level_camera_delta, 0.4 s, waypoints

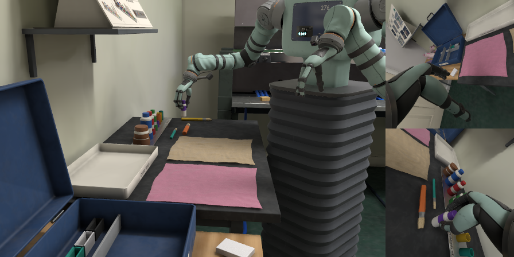R -38 320 1531, 0 100 0, -70 0 -71, 16, tips 13 25 104, 19 54 105, 3 53 104. L 313 155 952, 0 100 0, 77 0 64, 81, tips 13 10 103, 18 -89 104, 3 -90 105. Base. Camera 413, 0 26 96, 100 0 0

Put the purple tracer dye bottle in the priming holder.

R418500481500530501485t502517494i498488496m500496498 L500500500500500500500 B500500500
